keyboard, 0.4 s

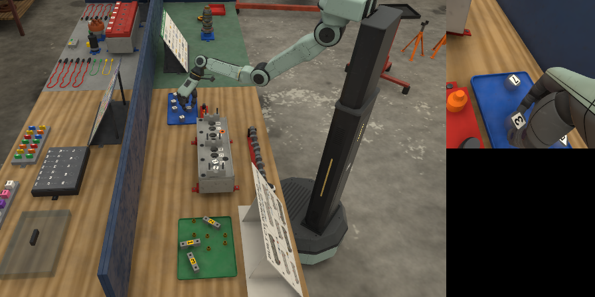R -172 1213 1680, 0 100 0, -74 0 -67, 16, tips 19 30 148, 20 79 150, 8 52 87, -14 48 77. Base. Camera 1247, 1 67 74, 100 -2 0

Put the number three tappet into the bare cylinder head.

> d1 r29 s1 x16 thumb 0 5 -1 index 0 -4 -1 middle 0 0 -5 ring 0 1 -3
